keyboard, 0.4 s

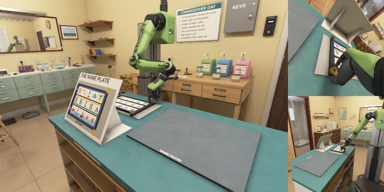R 51 330 911, -9 99 12, -89 -2 -46, 21, tips 16 22 124, 15 73 125, 7 42 69, -10 42 61. Base. Camera 367, -1 32 95, 100 3 0

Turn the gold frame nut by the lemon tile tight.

> a1 f1 s1 k7 q8 l5 index 0 -1 0 middle 0 1 3 ring 0 -1 5
